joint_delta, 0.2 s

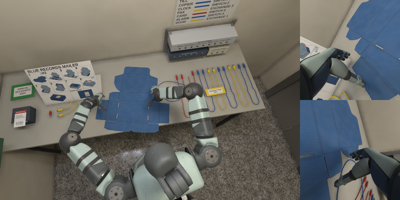R joints 105 14 40 91 44 20 -22, 560 -160 903, -8 -22 -97, 99 6 -10, 81, tips 13 -10 103, 18 89 104, 3 90 105, -11 90 102. L joints 103 32 46 72 27 -10 -65, 624 225 940, -10 5 -99, -89 44 11, 81, tips 13 10 103, 18 -89 104, 3 -90 105, -11 -90 102. Torso joints 821. Base. Camera 117 47 2084, 33 -12 -94, -34 -94 0

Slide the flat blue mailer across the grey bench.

R485496495485489503495500 L436454497402462465490500 B500500500
